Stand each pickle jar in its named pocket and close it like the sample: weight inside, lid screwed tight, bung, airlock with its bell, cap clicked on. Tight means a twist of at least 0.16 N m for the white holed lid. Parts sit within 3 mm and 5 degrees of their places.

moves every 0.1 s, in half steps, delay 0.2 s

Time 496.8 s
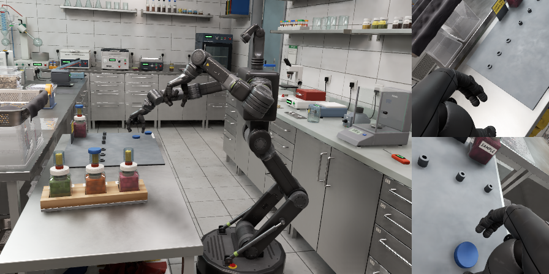C515 R407630759500600500402500518061t515509624i524584625m507585626r490540566l478539559e485579814 L472568644500600500598500482037t515479625i524427625m507427625r490460566l479461559e553555599

hold
hold
hold
hold
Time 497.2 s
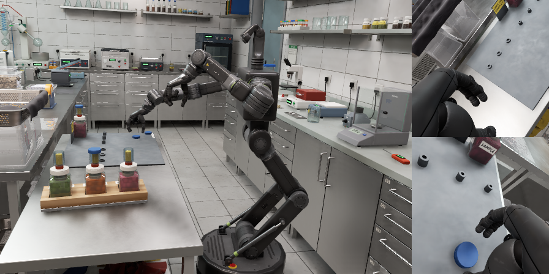C515 R407630759500600500402500518061t515509624i524584625m507585626r490540566l478539559e485579814 L472568644500600500598500482037t515479625i524427625m507427625r490460566l479461559e553555599

hold
hold
hold
hold
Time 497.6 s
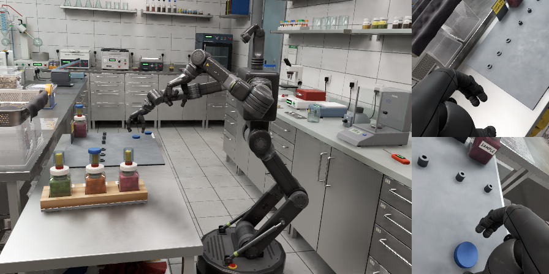C515 R407630759500600500402500518061t515509624i524584625m507585626r490540566l478539559e485579814 L472568644500600500598500482037t515479625i524427625m507427625r490460566l479461559e553555599

hold
hold
hold
R501518502
R501534502500502500500
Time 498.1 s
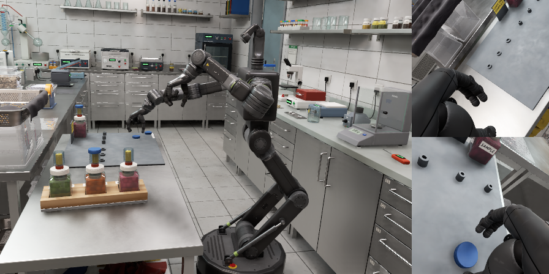C515 R407630759500600500402500518061t515509624i524584625m507585626r490540566l478539559e485579814 L472568644500600500598500482037t515479625i524427625m507427625r490460566l479461559e553555599

R501542504
R501534504
R502520501
R502506501
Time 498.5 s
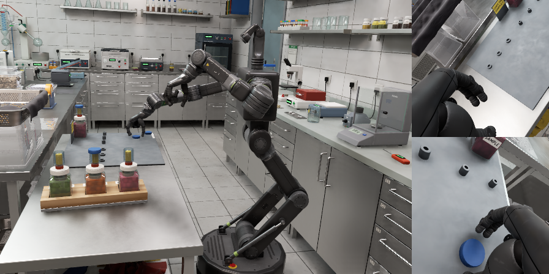C515 R407637759500600500402500519061t515509624i524584625m507585626r490540566l478539559e485582813 L472568644500600500598500482037t515479625i524427625m507427625r490460566l479461559e553555599

hold
hold
hold
hold
hold
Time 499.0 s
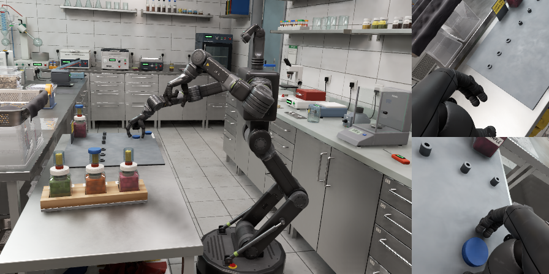C515 R407638759500600500402500519061t515509624i524584625m506585625r490540566l478539559e486583813 L472568644500600500598500482037t515479625i524427625m507427625r490460566l479461559e553555599

hold
hold
hold
Rt500502500i500497500m500497500
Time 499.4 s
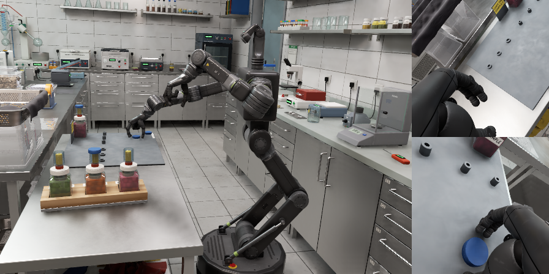C515 R407638759500600500402500519061t515509624i524584625m506585625r490540566l478539559e486583813 L472568644500600500598500482037t515479625i524427625m507427625r490460566l479461559e553555599

R502498501t500505500i500495500m500495500
Ri500495500
Rt500505500i500495500m500495500
Rt500504500i500495500m500495500
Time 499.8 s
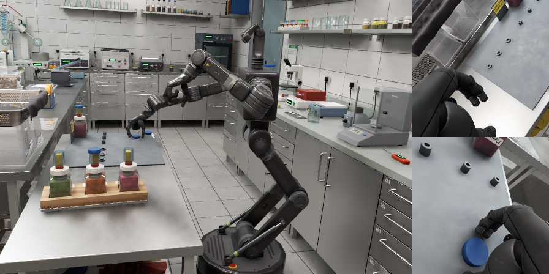C515 R407638759500600500402500519057t515510624i524582625m506583625r490540566l478539559e486583813 L472568644500600500598500482037t515479625i524427625m507427625r490460566l479461559e553555599

Rt500504500i500495500m500495500
Rt500504500i500495500m500495500
Rt500504500i500495500m500495500
Rt500504500i500495500m500495500
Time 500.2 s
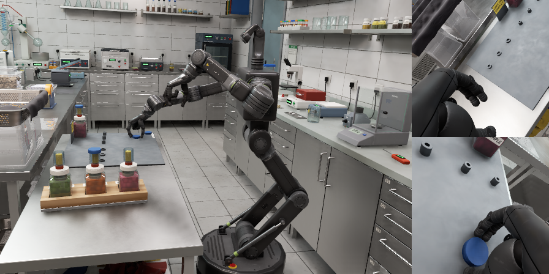C515 R407638759500600500402500519047t515515625i524577626m506577625r490540566l478539559e486582813 L472568644500600500598500482037t515479625i524427625m507427625r490460566l479461559e553555599

Rt500505500i500494500m500495500
Rt499500500i500497500m499500500
R501500504t500506499i500498499m500498499
Rt501512498i499496499m500496499r500500497l501501498
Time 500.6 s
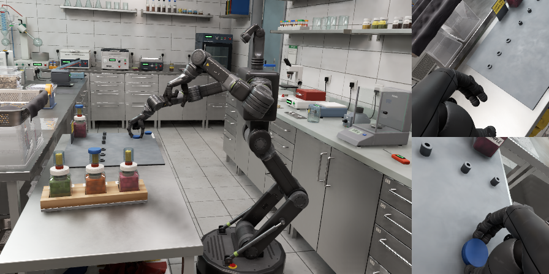C515 R407638759500600500402500519038t515518625i524571626m506572626r490540566l478539559e486582813 L472568644500600500598500482037t515479625i524427625m507427625r490460566l479461559e553555599

Rt502516497i499493498m500493498
R501496502t501515497r500500497l501501497
R501490502t501515497i499491498m500492498r500500497
R502482501r500500497l500500498
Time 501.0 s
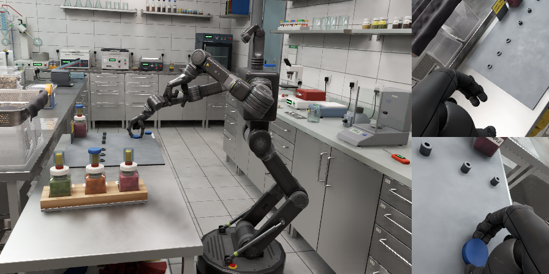C515 R407638759500600500402500519036t515520624i524571625m506571625r490540564l479540558e486582813 L472568644500600500598500482037t515479625i524427625m507427625r490460566l479461559e553555599

R502474501r500500497l500500498
R502466501 L503496503
R501462502r500501497l500501498
R501472502
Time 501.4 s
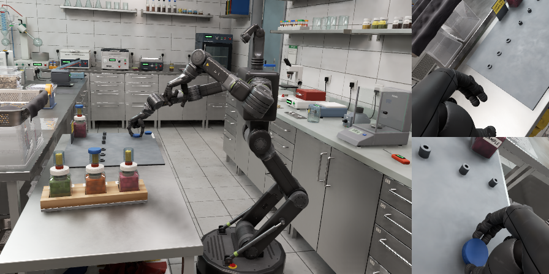C515 R407636759500600500402500519036t515520624i524570625m506571625r490540561l479540555e485581813 L472568644500600500598500482037t515479625i524427625m507427625r490460566l479461559e553555599

hold
Rr500501498l500501498
hold
hold
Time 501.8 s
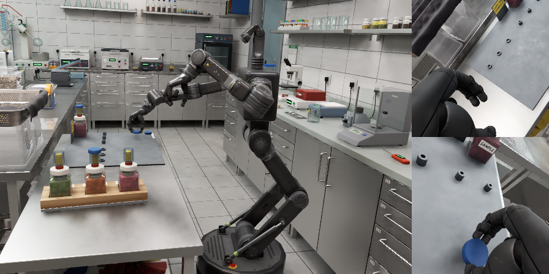C515 R407631759500600500402500519036t515520624i524570625m506571625r490541558l478541553e485579814 L472568644500600500598500482037t515479625i524427625m507427625r490460566l479461559e553555599

Rr500501499
hold
hold
hold
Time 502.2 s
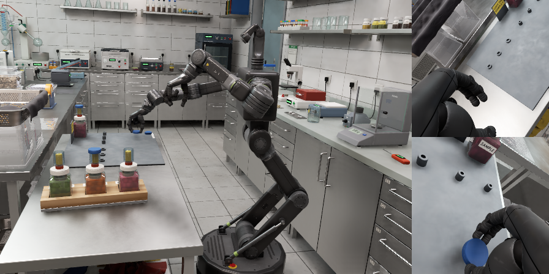C515 R407631759500600500402500519036t515520624i524570625m506571625r490542556l478542551e485579814 L472568644500600500598500482037t515479625i524427625m507427625r490460566l479461559e553555599

hold
hold
hold
hold
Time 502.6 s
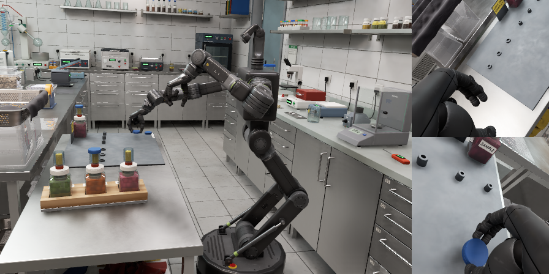C515 R407631759500600500402500519036t515520624i524570625m506571625r490542556l478542551e485579814 L472568644500600500598500482037t515479625i524427625m507427625r490460566l479461559e553555599

hold
hold
hold
hold
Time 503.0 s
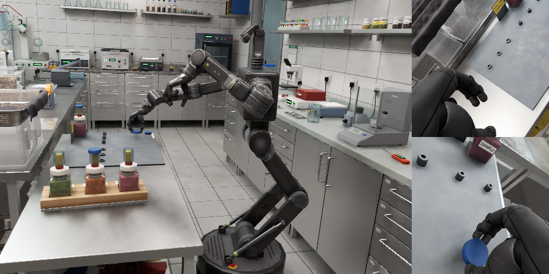C515 R407631759500600500402500519036t515520624i524570625m506571625r490542556l478542551e485579814 L472568644500600500598500482037t515479625i524427625m507427625r490460566l479461559e553555599

hold
hold
R502470499
R503442497500498500500
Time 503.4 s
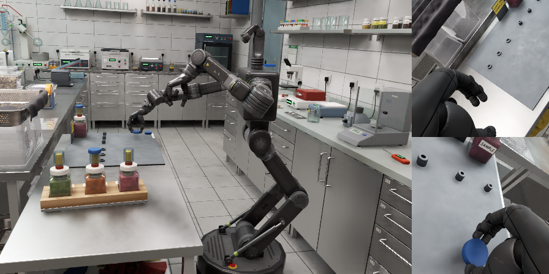C515 R407631759500600500402500519036t515520624i524570625m506571625r490542556l478542551e485579814 L472568644500600500598500482037t515479625i524427625m507427625r490460566l479461559e553555599

R502412493501498502500
R502400493
R501392491502498499500e489458491
R503392491502498499500e488456487
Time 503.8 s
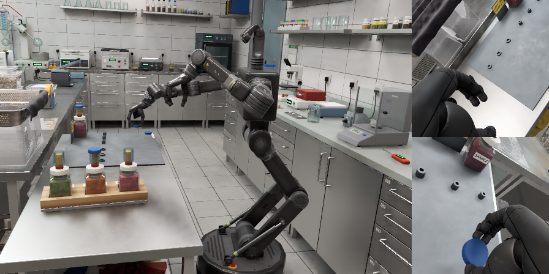C515 R407619758499600500402499518036t515520624i524570625m506571625r490542556l478542551e484575814 L472568644500600500598500482037t515479625i524427625m507427625r490460566l479461559e553555599

R503394491
R501394491
R502404493500498500500
R503424495
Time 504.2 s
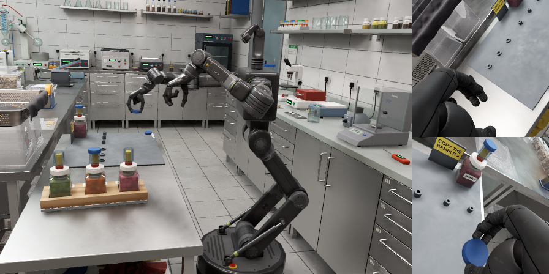C515 R407598755499600501402499517036t515520624i524570625m506571625r490542556l478542551e481566813 L472568644500600500598500482037t515479625i524427625m507427625r490460566l479461559e553555599

R504454499
hold
hold
hold
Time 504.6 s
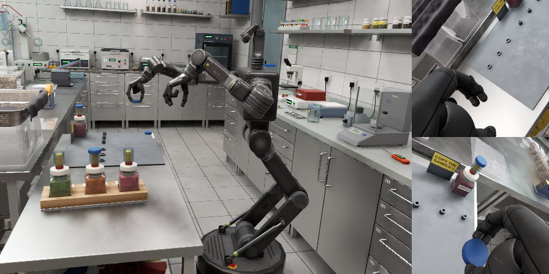C515 R407585754500600501401499517036t515520624i524570625m506571625r490542556l478542551e480557810 L472568644500600500598500482037t515479625i524427625m507427625r490460566l479461559e553555599

R501498502
hold
hold
hold
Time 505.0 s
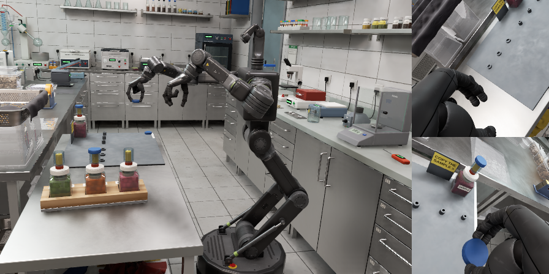C515 R407585754500600501401499517036t515520624i524570625m506571625r490542556l478542551e480557810 L472568644500600500598500482037t515479625i524427625m507427625r490460566l479461559e553555599

B501502503
B503508510
B506517519
B509526529
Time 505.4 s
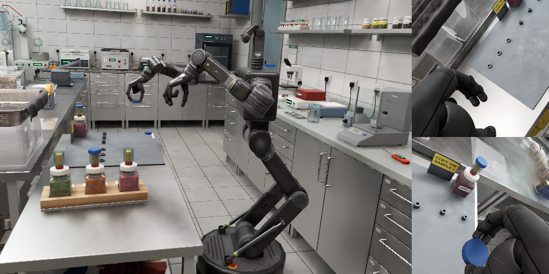C515 R407585753499600501401499516036t515520624i524570625m506571625r490542556l478542551e480557810 L472568644500600499599500483037t515479625i524427625m507427625r490460566l479461559e553555599

B511535538
B513541545
B515548553
B516553559
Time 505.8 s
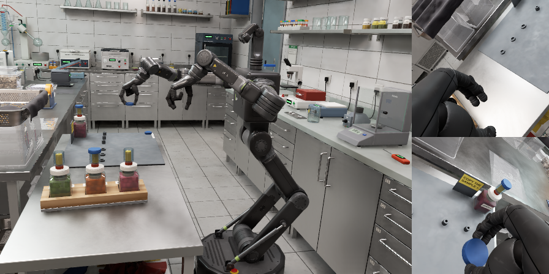C515 R403586725500600501400499507036t515520624i524570625m506571625r490542556l478542551e471557792 L478568623500600499600500492037t515479625i524427625m507427625r490460566l479461559e562555588

B516556563
B517559566
R505496503501500502500 B518561568
B517560567
